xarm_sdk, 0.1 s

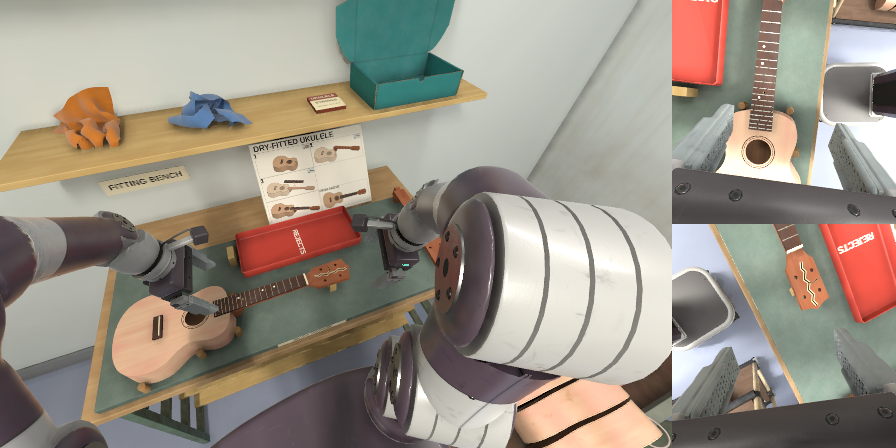R 288 -272 300, 33 16 -93, 90 -36 26, 94. L 409 62 271, 4 -36 -93, -98 17 -10, 94. Base. Camera 12 -35 799, 60 -31 -74, -46 -89 0
right.set_servo_cartesian([287.5, -272.1, 299.7, 164.4, -15.3, 72.6])
right.set_gripper_position(850)
left.set_servo_cartesian([409.2, 62.5, 271.3, -173.7, -20.0, -102.1])
left.set_gripper_position(850)
base.move(0.0, 0.0, 0.0)

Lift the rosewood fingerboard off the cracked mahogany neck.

right.set_servo_cartesian([288.6, -272.9, 299.2, 164.4, -15.4, 72.6])
left.set_servo_cartesian([410.1, 61.7, 270.9, -173.6, -20.0, -102.1])
base.move(51.1, 4.8, -2.6)
